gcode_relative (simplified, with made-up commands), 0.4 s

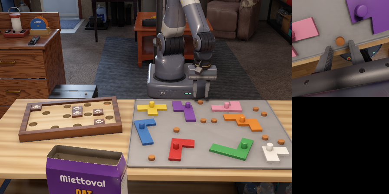R 358 122 909, -1 0 -100, 1 -100 0, 36. Base. Camera 1685 -47 1548, -90 -4 -44, -4 100 -1

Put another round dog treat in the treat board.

G91 G1 X1.0 Y-1.0 Z-24.5
